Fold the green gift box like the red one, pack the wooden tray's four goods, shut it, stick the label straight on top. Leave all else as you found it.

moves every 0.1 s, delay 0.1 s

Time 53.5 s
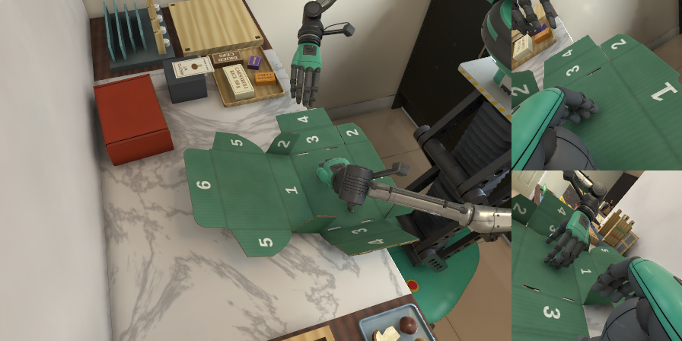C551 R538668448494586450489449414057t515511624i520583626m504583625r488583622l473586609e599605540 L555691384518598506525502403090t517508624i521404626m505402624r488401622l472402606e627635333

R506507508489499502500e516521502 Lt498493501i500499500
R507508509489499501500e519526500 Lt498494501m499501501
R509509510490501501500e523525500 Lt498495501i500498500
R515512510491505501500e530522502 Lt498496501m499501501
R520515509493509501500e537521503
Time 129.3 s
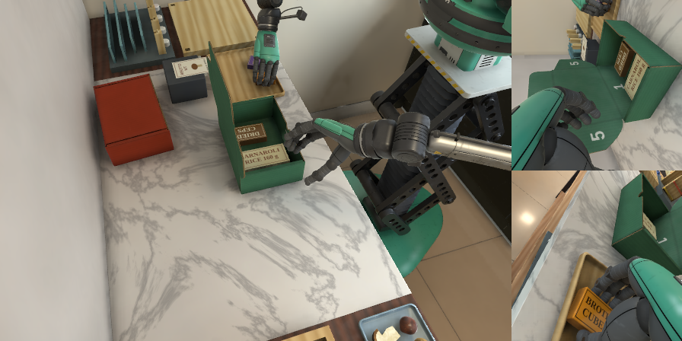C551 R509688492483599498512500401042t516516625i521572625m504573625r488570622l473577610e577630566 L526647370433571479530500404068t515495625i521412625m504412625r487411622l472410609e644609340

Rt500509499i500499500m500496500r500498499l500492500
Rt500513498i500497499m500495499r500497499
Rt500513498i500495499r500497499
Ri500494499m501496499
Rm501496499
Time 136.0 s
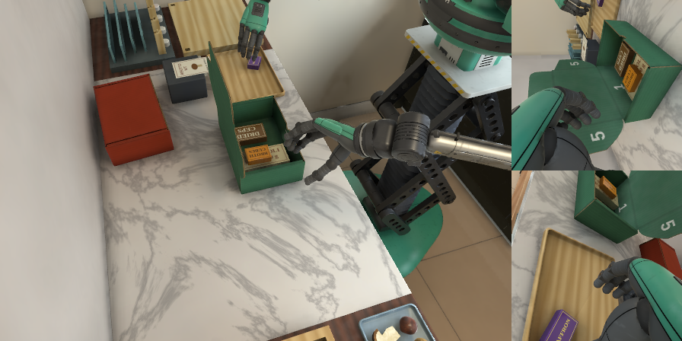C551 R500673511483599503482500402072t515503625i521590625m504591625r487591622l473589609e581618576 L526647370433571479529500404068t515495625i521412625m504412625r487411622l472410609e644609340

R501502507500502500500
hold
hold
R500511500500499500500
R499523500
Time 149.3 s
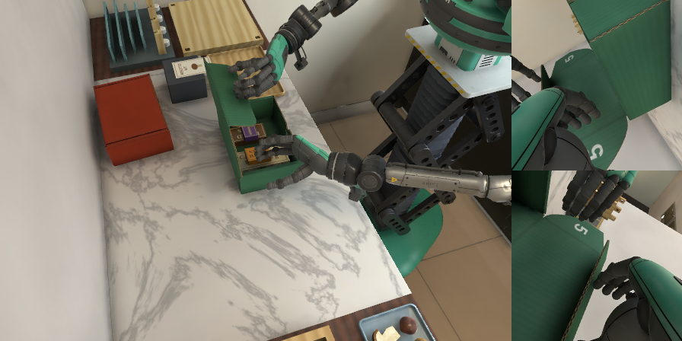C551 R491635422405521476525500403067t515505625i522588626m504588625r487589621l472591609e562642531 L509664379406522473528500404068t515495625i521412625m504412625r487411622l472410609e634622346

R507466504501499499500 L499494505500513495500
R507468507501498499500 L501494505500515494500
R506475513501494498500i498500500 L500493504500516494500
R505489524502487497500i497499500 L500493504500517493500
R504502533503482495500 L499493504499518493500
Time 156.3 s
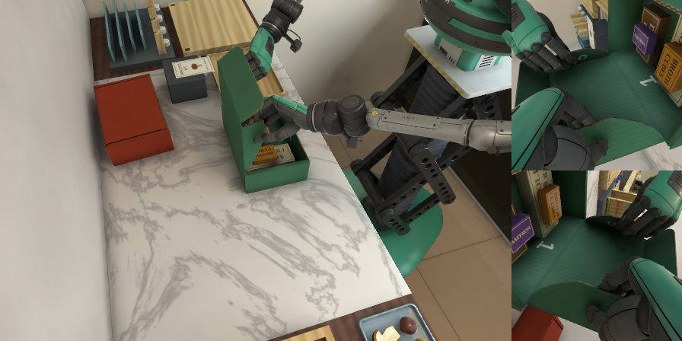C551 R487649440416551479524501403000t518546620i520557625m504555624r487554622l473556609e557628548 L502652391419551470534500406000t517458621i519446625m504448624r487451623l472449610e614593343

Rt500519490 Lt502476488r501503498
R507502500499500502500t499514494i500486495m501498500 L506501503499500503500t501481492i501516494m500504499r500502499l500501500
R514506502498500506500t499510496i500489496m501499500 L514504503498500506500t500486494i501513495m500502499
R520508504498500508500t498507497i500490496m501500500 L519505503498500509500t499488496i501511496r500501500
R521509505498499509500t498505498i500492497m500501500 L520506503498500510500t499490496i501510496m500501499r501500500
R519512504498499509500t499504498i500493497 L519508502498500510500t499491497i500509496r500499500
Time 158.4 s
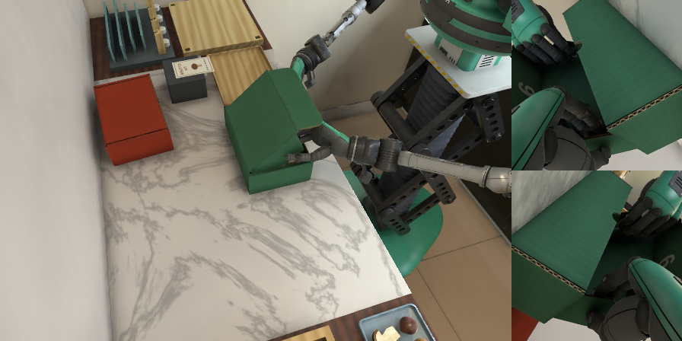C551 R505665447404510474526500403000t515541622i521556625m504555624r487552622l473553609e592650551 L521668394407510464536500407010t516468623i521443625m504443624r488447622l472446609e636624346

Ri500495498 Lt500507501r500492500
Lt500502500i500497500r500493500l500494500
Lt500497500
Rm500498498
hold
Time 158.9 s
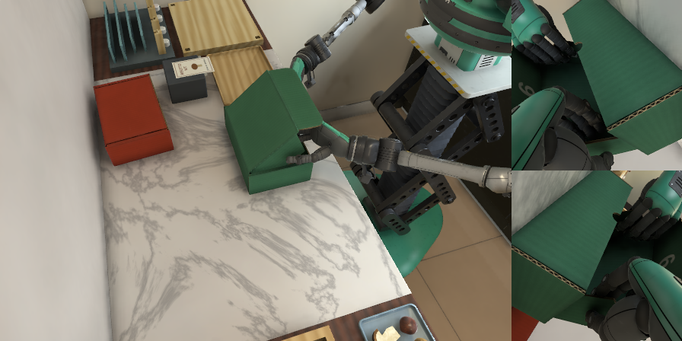C551 R505665447404510474526500403000t515541622i521556625m504555625r487552622l473553609e592650551 L521668394407510464536500407023t515473624i521435625m504435625r488435621l472433609e636624346

hold
Rm500499500 L507501499500501501500
L515501500
L523502502
Rm500500501r500500501 L526502505
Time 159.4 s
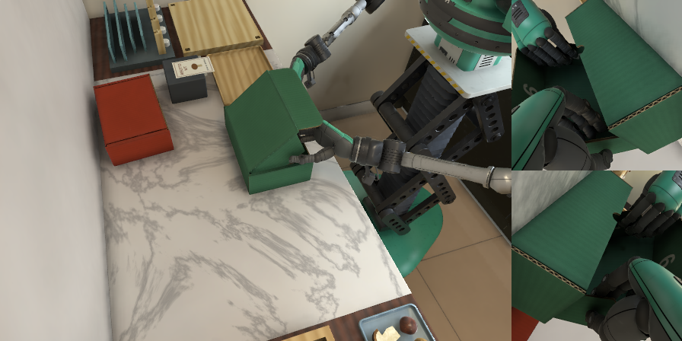C551 R505665447404510474526500403000t515541622i521556625m504555625r487552622l473553609e592650551 L525668394407509465535500406021t516471624i521435625m504435625r488435621l472433609e639622345

L517501504500500501500e515502501
Le515510505
Rr500501500 L500501498e515514508
Rt504508497m500498498 Le515515509
Ri499494498r500498498 L500500498500499500500e515515510
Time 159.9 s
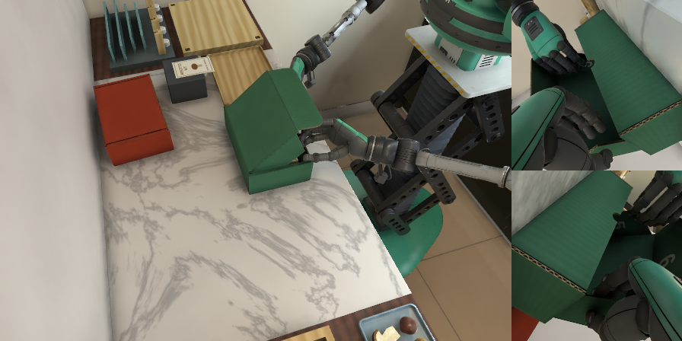C551 R505665447404510474526500403000t516541622i521556625m504555626r487553623l473553609e592650551 L531669396406509466534500406021t516471624i521435625m504435625r488435621l472433609e647627348

Rm500500499 Le515516512
L499500498e516516514
L499500498e516517515
Ri500495498m500498499r500499500 L500500498e516517517
L500500498e516517519
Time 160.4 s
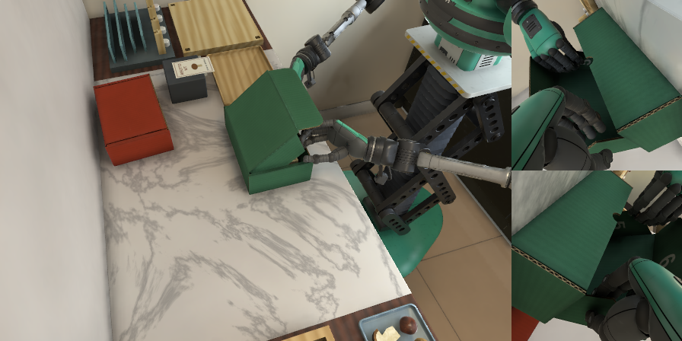C551 R505665447404510474526500403000t516541622i520556625m504555625r487552622l473553609e592650551 L531669396406509466535501406021t516471624i521435625m504435625r488435621l472433609e656635356

L500499498499499500500e515516520
L500500498e512515518
Rm500499500r501500500 L503500499t499497500i500503500m500503500r500502500l500504500e511510514
L514501498501500499500t499495500i500505500m500505500r500504500l500506500e517499506
L523501493502499497500i500505500m500505500l500506500e521487496
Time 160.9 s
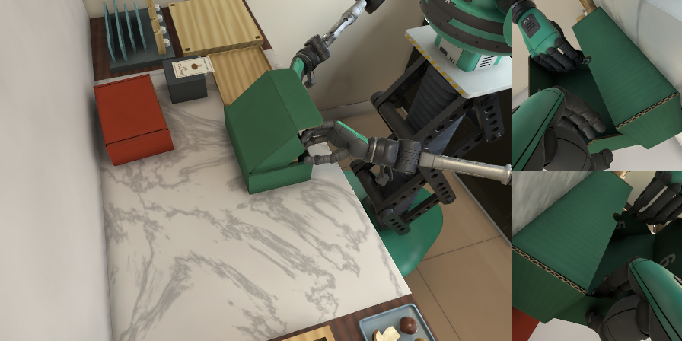C551 R505665447404510474526500403000t516541622i520556625m504555625r487552622l473553609e592650551 L533669396407509465535500406018t515470624i521437625m504437625r488436621l472435610e664641363

L521499475503499492500t500496500i500505500m500500499r500504500l500504500e520478486
L511495463504499488500t500499500i500501500m500501500r500504500
L499489468505501486500t501495499i500503499m500502500e513507514
Rt503509497m500500501 L491484478505501484500t500498500i500501500m500502500e502523526
Rt503508497r500497499 L484479486506501480500t500499500m500499500e480524516
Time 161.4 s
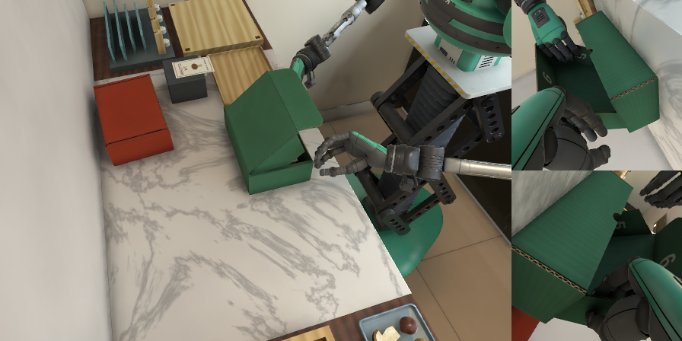C551 R505665447404510474526500403000t516541622i520556625m504555625r488552622l473553609e592650551 L539666383410529467534500406008t515464624i521442625m504441625r488442621l472440610e671639365

L476474491508502475500t500496499i499503500m500501500
L470470494510504472500t500499500i500501500m500501500
Rt503509497i500494498r500498499 L468468495510504472500t500496499i500502499m500502500
L469472501509503473500t500502501i500499500m499500500e425482480
Rm500498498r500499500 L468478509509502475500i500498500m500501500e427481491
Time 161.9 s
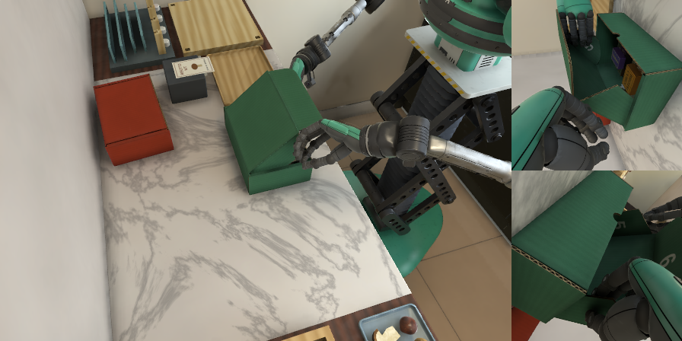C551 R505665447404510474526500403000t516541622i520556625m504555626r487551622l473553609e592650551 L526653378433571477532500405003t515461623i521445625m504442625r488442621l472440610e638639357

L467488520508501479500t500503501e432487506
L465498532506499482500
Rm500499500r501500500 L464505539505497484500
L464508541505496485500
L470509537505497487500
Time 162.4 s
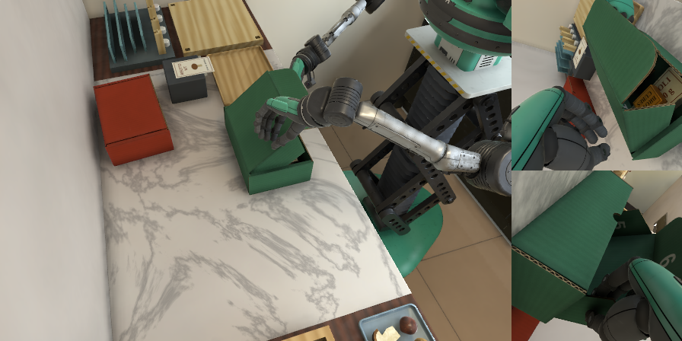C551 R505665447404510474526500403000t516541622i520556625m504555625r488552623l473553609e592650551 L508651392465593487535500406006t515463624i521442625m504443625r488442621l472440610e605633366

L477509530504498490500
L487510522503498494500
L497511514501499498500
Rm501500500r499499500 L505512509
L508513508
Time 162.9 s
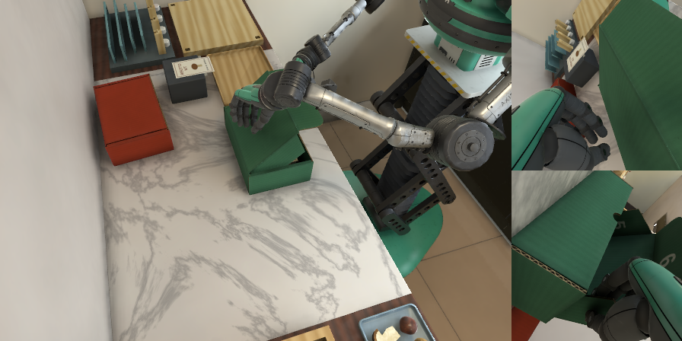C551 R505665447404510474526500403000t516541622i520556625m504555625r488552623l473553609e592650551 L501657405478597490538500408007t515463624i521442625m504443625r488442621l472440610e597632373

L506510505
Rm499500500r500501500
hold
hold
Rr501497498
Rt503508497
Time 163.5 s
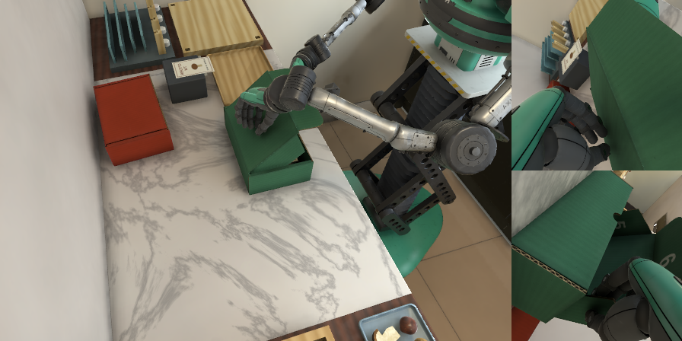C551 R505665447404510474526500403000t516541622i520556625m504555625r488552622l473553609e592650551 L503660407477597491538500408006t515464624i521442625m504443625r488442621l472440610e598634373

Rt501504499i500497499r500499500
Rt500499500i500501500r499501501
Rm500501500r500502501l500501500
Rt501499500i500502500m500502500r500503500l500502500
Rt501499500i500503500m500503500r500504500l500503500
Rt501498500i500504500m500504500r500504500l500504500
Rt500492500i500506500m500508500r500507499l500511500 Li500500501
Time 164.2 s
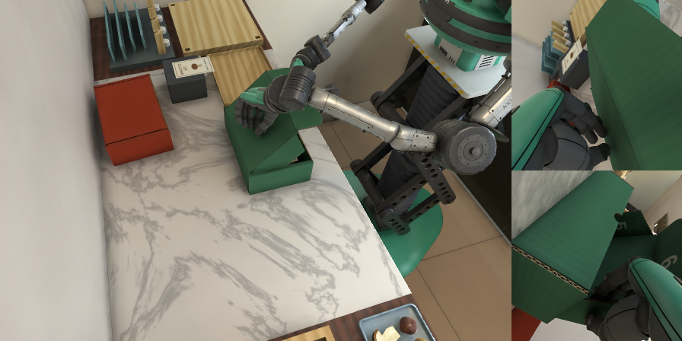C551 R504666447404511474526500403005t515538623i520559625m504558625r487556623l473556609e592650551 L503660407477597491538500408006t515464624i521442625m504443625r488442621l472440610e598634373

Rt500490501r501507499
Rt500490501r500507499l500508500
Rt500496501
R505500501500501501500t500501501r500502500
R513501503500501502500t500502500i501501500
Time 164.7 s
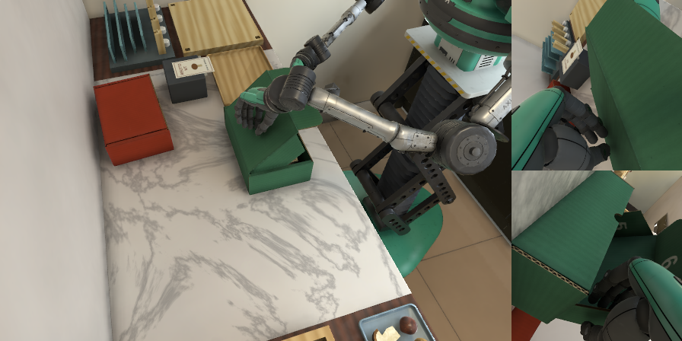C551 R505666447404510474526500403023t515527624i520564625m504565625r487565622l473567609e593651551 L503660407477597491538500408006t515464624i521443626m504443625r488442621l472440610e598634373

R522501505t500502500
R528502508t500502500m500499500r500499500
R528502513500501499500t500505500i500497501m500495500r500495500l500495500
R523500520500501497500t500505500r500495500 Li500499499
R510497530501501493500t500505500i500495500m500494500r500495500l500495500
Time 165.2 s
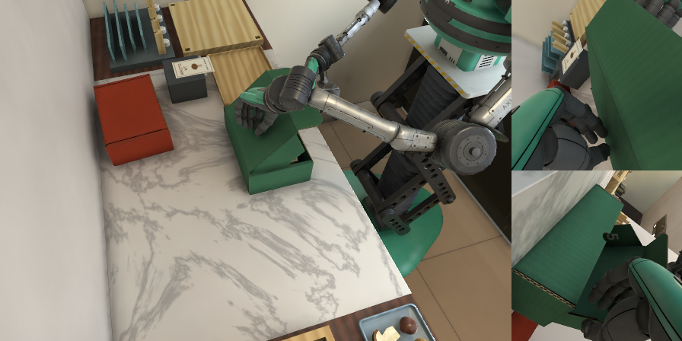C551 R517667452404510476524500403016t515531625i521564626m504562626r488562622l472564609e607650556 L503660406477597491538500408006t515464624i521443626m504443625r488442621l472440610e598634373

R493492540503501488500t500502499i500498499m500499499r500497500l500497500
R485477534503502486500t500506498i500496499m501498499r500498500l500498500 Li501500500
R487458517503501488500t500502500i500497500m500499500
R493447503503501489500t500502500i500499500m500499500 L500500500
R495444498502501489500t500505499i500498499m500498500
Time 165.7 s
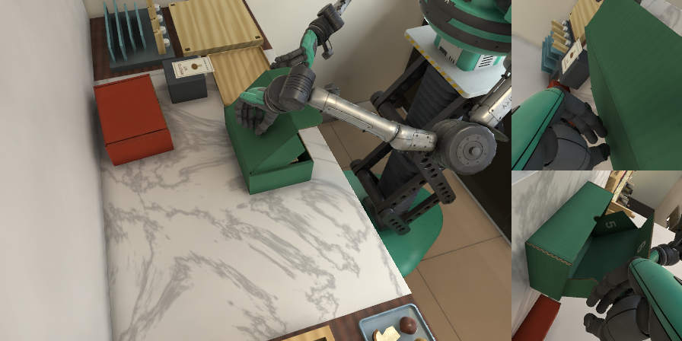C551 R514655466408531478523500403006t515537624i521558625m504558625r488558622l472560609e588626575 L503660407477597491538500408006t515464624i521443625m504443625r488442621l472440610e598634373

R500451488502501491500t500499500i499500500m500501500 Li500499501
R506463474501500493500t500502500i500498500m500499500
R512477460500499496500t501505498i500496499m500499499
R517489452500499498500t501509497i500495498m500497499
R519495449t499496501i500502501m500501501 Li500499501
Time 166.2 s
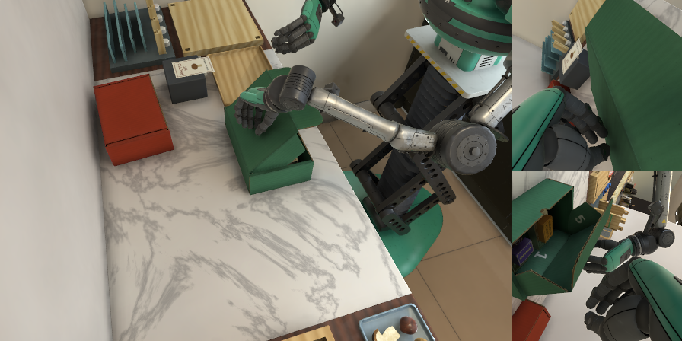C551 R517636453412544479523500403000t516542622i521555624m504557624r488558622l472560609e572630563 L503660407477597491538500408006t515464624i521443625m504443625r488442621l472440610e598634373

R519497448500499500500t499493502
R518498451 Li500498501
R517500455
R512507468499499502500
R506517485499499503500
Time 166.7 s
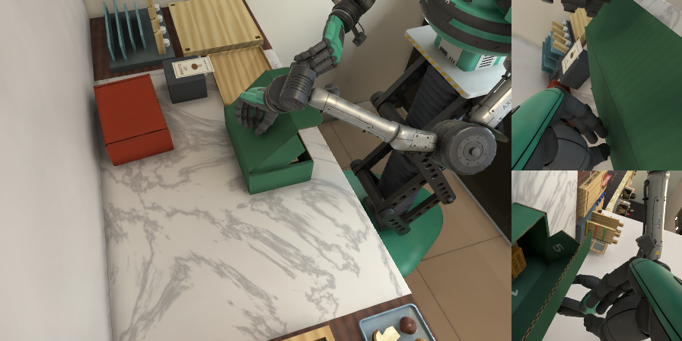C551 R527635427413544478524500403006t515536624i521558626m504558626r488558622l472560609e568645537 L503660407477597491538500408006t515464624i521443626m504443625r488442621l472440610e598634373

R502517497499500503500
Li501499500
hold
hold
R501502500 Li500498500
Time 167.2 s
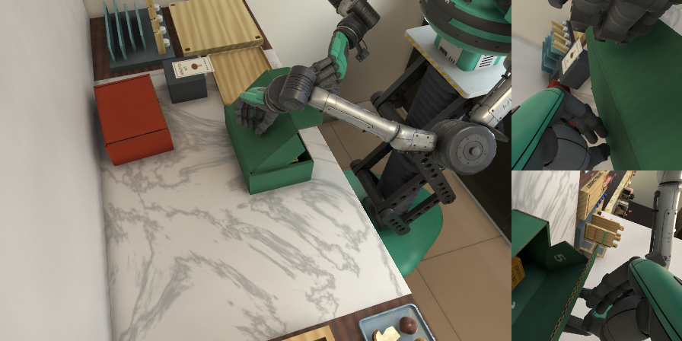C551 R528640425411541478524500403006t515536624i521558626m504558626r488558622l472560609e571647538 L503660407477597491538500408006t515464624i521443626m504443625r488442621l472440610e598634373

R504514500500499501500 L501501500
R506526501500499502500 L502502500
R505526501499500503500 L502503500
R502520501499500504500 L502502500
R499516500499500505500 L502501500
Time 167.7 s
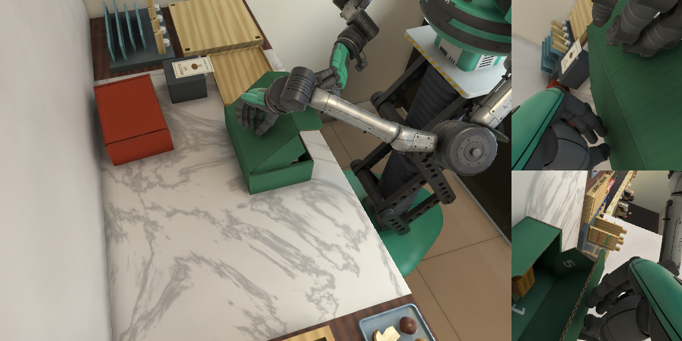C551 R530649426410537477525500403006t515536624i521557625m504558626r488558622l472560609e577649541 L503661407477597491538500408007t515464624i521442625m504443625r488442621l472440610e599634373

R497515499499500506500 L501501500
R495514498499500506500 L501501500
R494513499499500507500 L501501500i500501500
R493512499498500508500 L501501500
R493511498498500508500
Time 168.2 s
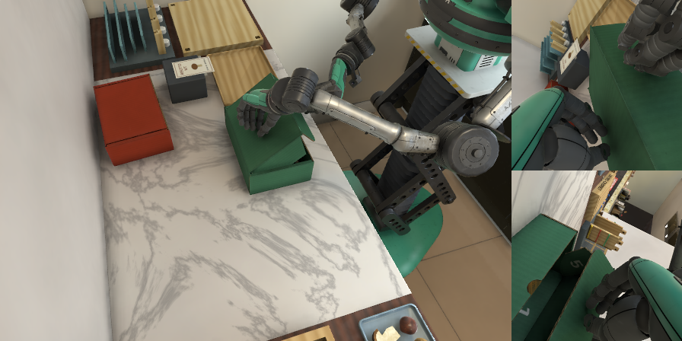C551 R528656425406526476525500403006t515536624i521557625m504558626r488558622l472560609e583652541 L504662407477597491538500408007t515464624i521441626m504443625r488442621l472440610e600635373

R492510498498500509500 L501501500i500501500
R492509498498500510500 L501502500
R492508498498500509500i501502501
R493507498498500507500i501503501 L501502500i500501499
R494504499499500504500
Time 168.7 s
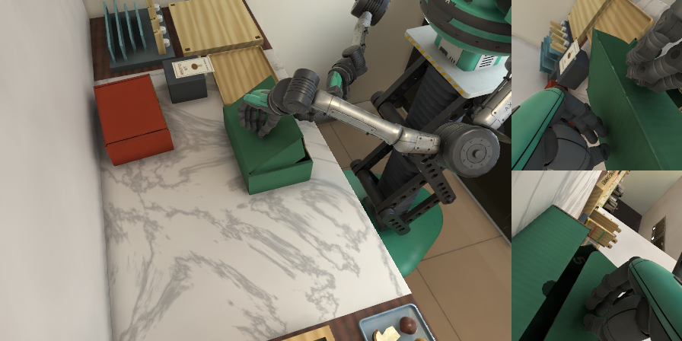C551 R525660424404510475526500403005t515536624i521555625m504558626r488558622l472560609e593656539 L505662407477597491538500408007t515464624i521442626m504443625r488442621l472440610e600635373

R496501500500501502500
Ri500504501
hold
R497500500i500504501 Li500500501
R498503500500500500500 L501502501
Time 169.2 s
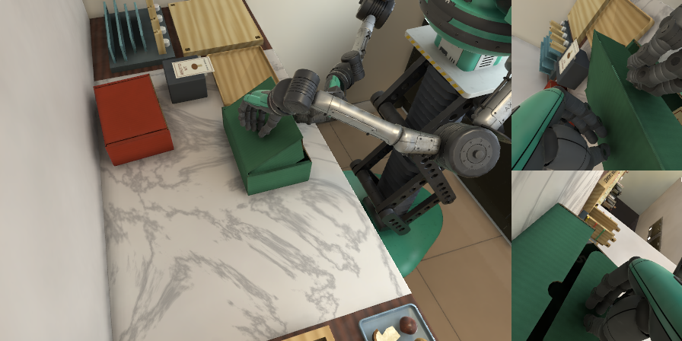C551 R525661424403507475525500403006t515536624i521556625m504558626r488558622l472560609e594656538 L505662407477597491538500408006t515464624i521443625m504443625r488442621l472440610e600635373

R499507501 L502504501i501500501
R499509501500500501500i500505501 L502505501500499500500
R499509501 L502505501i501499500
R499508501500500501500 L503506502
R500508501499500501500 L503506502
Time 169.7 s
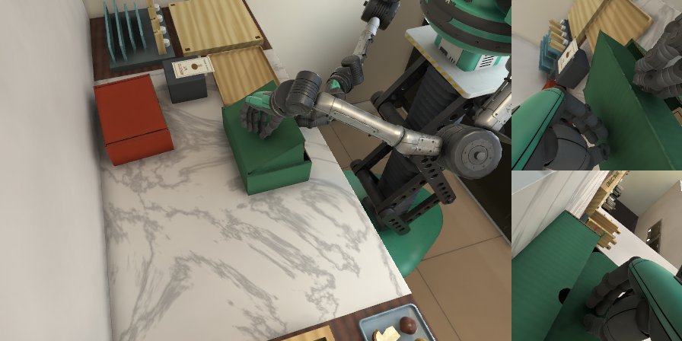C551 R526665424404505474526501403007t515536624i521558625m504557625r488558622l472560609e599658537 L506664407477597490539500408006t515464624i521444625m504443625r488442621l472440610e602636373

R500507501i501503501 L503506501i500498500
R500506501500501501500 L503506501
R500505501 L503506501i500497501
R501506501500500501500i500502501 L503507501
R501503501 L503507501i501497501
